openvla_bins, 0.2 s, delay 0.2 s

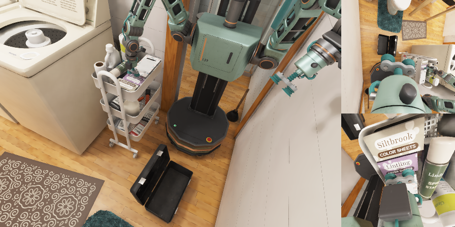R -219 -236 1050, -9 63 77, -91 -37 20, 0. L 303 -75 494, -58 61 54, -72 -70 1, 40. Camera 1493, 9 -63 -77

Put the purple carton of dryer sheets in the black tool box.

127 135 135 128 128 128 0 128 128 128 128 128 128 255
